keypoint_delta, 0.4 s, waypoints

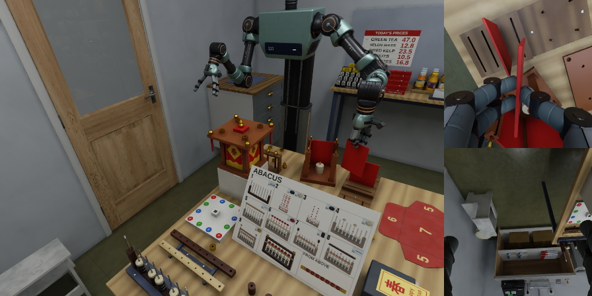R -126 417 1311, -36 83 -43, 77 0 -64, 126, tips 0 -75 146, 12 74 147, -12 74 147. L 524 562 884, 2 100 0, -89 2 -46, 0, tips 0 9 144, 12 -7 146, -12 -7 146. Base. Camera 795, -4 52 86, 100 8 0

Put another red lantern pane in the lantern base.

R500500500499500500499500500i500500500m500500500 L465426572511501510514499484t500481490i500514493m500515492 B500500500
